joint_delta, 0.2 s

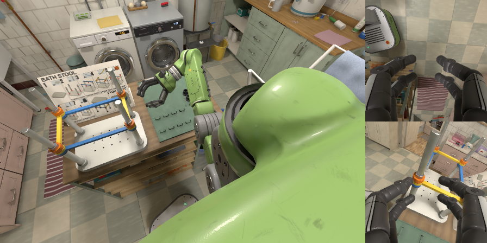R joints 30 -4 78 32 137 -157 52, 514 -202 315, 13 90 -42, 94 3 34, 43, tips 18 -29 147, 18 29 147, -18 29 146, -18 -30 147. L joints 78 -25 87 46 52 -138 -130, 163 585 162, 0 0 -100, 26 97 0, 34, tips 18 25 146, 18 -25 146, -18 -25 147, -18 25 147. Torso joints 807. Base. Head -40 57. Camera 85 -45 801, 41 -35 -84, -65 -76 0

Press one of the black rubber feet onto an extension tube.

R487551507477414411395501t500500500i500500500m500500500r500500500 L500500499501499501499501t500500500i500500500m500500500r500500500 B500500500
